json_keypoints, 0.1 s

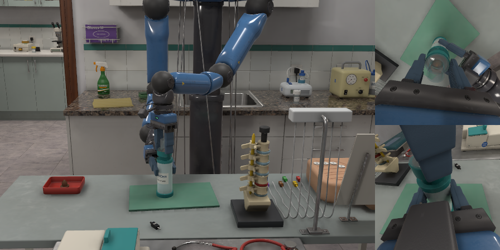R 560 -123 101, 87 38 -30, 40 -92 0, 51. L 560 -126 180, 7 2 -100, -77 -63 -7, 51. Base. Camera 1847 42 634, -96 -7 -28, -7 100 1
{"right": {"points": [454.7, -169.3, 137.1, 545.3, -90.7, 101.5, 573.8, -155.8, 101.3]}, "left": {"points": [550.7, -128.3, 299.3, 532.3, -148.0, 177.2, 587.0, -103.3, 182.2]}, "base": [0.0, 0.0, 0.000]}

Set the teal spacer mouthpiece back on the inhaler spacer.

{"right": {"points": [455.0, -169.3, 136.9, 547.5, -95.2, 101.1, 572.2, -151.5, 101.1]}, "left": {"points": [550.9, -127.5, 297.1, 536.2, -144.1, 175.3, 583.3, -105.6, 179.6]}, "base": [0.1, -0.1, 0.000]}
